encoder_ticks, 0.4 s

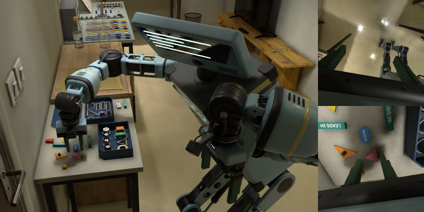R joints 121 41 -96 90 -90 84 -31, 568 -234 830, 0 0 -100, -99 17 0, 41. L joints 47 116 19 127 133 -99 42, 297 362 1095, 0 0 -100, 0 -100 0, 110. Torso joints 342. Base. Camera 636 839 1641, -32 -80 -52, -93 37 0
3430,2513,957,3077,1019,3003,1699,41,2588,3373,2263,3498,3557,916,2526,110,342,0,0,2048

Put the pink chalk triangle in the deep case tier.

3400,2509,948,3070,998,2975,1699,41,2588,3373,2263,3498,3557,916,2526,110,342,0,0,2048
